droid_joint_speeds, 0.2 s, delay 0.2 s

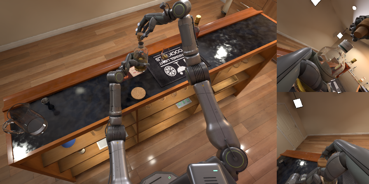R joints 96 33 47 57 -99 40, 820 -185 373, -7 69 -72, 100 1 -10, 28, tips 18 34 147, 25 79 149, 5 80 149, -15 73 145, -33 75 130. L joints 73 -3 60 55 -57 49, 817 -211 181, -17 -96 -21, -98 17 0, 89, tips 16 -2 150, 24 -119 150, 4 -98 149, -15 -105 145, -33 -111 128. Torso joints 698. Camera 147 171 967, 49 -24 -84, -46 -89 -1

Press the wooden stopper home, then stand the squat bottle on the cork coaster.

[-0.01, 0.00, 0.01, 0.00, 0.00, 0.00, 0.88, 0.000, 0.000, 0.000, 0.000, 0.000, 0.000, 0.000, 0.000, 0.000, 0.000, 0.000, 0.000, 0.000, 0.000, 0.000, 0.00, 0.00, 0.00, 0.01, 0.00, -0.01, 0.36, 0.000, 0.000, 0.000, -0.001, 0.006, 0.000, 0.000, 0.000, 0.000, 0.000, -0.017, 0.000, 0.000, 0.000, 0.000, 0.000]
